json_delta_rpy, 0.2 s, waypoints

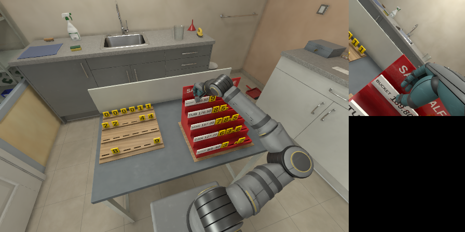R 524 -134 262, 25 -2 -97, 97 3 25, 17, tips 12 25 105, 17 54 105, 3 54 106. Base. Head -17 46. Camera 17 135 698, 67 -20 -72, -28 -96 0

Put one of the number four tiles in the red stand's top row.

{"arm": {"position": {"x": 6.1, "y": 65.8, "z": -14.2}, "rotation": {"roll": -0.3, "pitch": -1.2, "yaw": 0.2}, "grip": 0.22, "thumb": {"thumb_x": 0.0, "thumb_y": 0.1, "thumb_z": 0.0}, "index": {"index_x": 0.0, "index_y": -0.7, "index_z": 0.0}, "middle": {"middle_x": 0.0, "middle_y": -0.8, "middle_z": 0.0}}, "base": {"forward": 0.5, "left": -0.7, "turn_left": 0.1}, "head": {"pan": -0.9, "tilt": 0.1}}
